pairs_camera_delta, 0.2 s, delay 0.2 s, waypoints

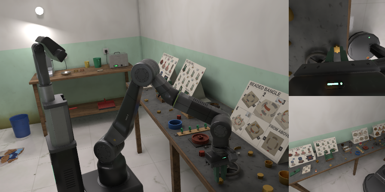R 303 329 1020, 7 95 31, -95 16 -27, 19. Base. Camera 688, -8 -95 -32

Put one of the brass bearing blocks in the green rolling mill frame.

position x=-3 y=-61 z=-22 rotation rx=-4.2 ry=+3.2 rz=-8.6 grip=-19
